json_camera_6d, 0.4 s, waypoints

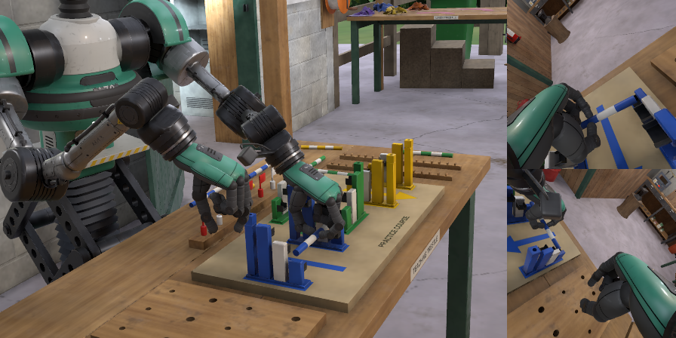R -42 84 1021, 5 95 31, 100 -3 -8, 12, tips 15 28 124, 15 66 125, 6 43 74, -10 40 66, -21 39 60. L 114 124 1191, 5 96 29, -89 -9 45, 1, tips 17 -35 106, 19 -57 107, 6 -45 62, -10 -43 56, -22 -42 51. Base. Camera 1345, -6 -95 -30
{"right": {"position": [-0.042, 0.084, 1.021], "rotation": [0.063, -0.309, 0.949, 0.997, -0.031, -0.077], "gripper": 0.012, "thumb": [0.015, 0.028, 0.124], "index": [0.015, 0.066, 0.125], "middle": [0.006, 0.043, 0.074], "ring": [-0.010, 0.040, 0.066], "little": [-0.021, 0.039, 0.060]}, "left": {"position": [0.114, 0.124, 1.191], "rotation": [-0.459, 0.280, -0.843, -0.887, -0.086, 0.454], "gripper": 0.001, "thumb": [0.017, -0.035, 0.106], "index": [0.019, -0.057, 0.107], "middle": [0.006, -0.045, 0.062], "ring": [-0.010, -0.043, 0.056], "little": [-0.022, -0.042, 0.051]}, "base": [0.000, 0.000, 0.000]}

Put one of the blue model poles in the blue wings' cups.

{"right": {"position": [-0.042, 0.084, 1.021], "rotation": [0.063, -0.309, 0.949, 0.997, -0.031, -0.077], "gripper": 0.012, "thumb": [0.015, 0.028, 0.124], "index": [0.015, 0.066, 0.125], "middle": [0.006, 0.043, 0.074], "ring": [-0.010, 0.040, 0.065], "little": [-0.021, 0.039, 0.060]}, "left": {"position": [0.114, 0.130, 1.189], "rotation": [-0.420, 0.257, -0.871, -0.907, -0.074, 0.415], "gripper": 0.000, "thumb": [0.018, -0.040, 0.105], "index": [0.019, -0.051, 0.104], "middle": [0.006, -0.045, 0.062], "ring": [-0.011, -0.043, 0.056], "little": [-0.021, -0.041, 0.051]}, "base": [0.000, 0.000, 0.000]}
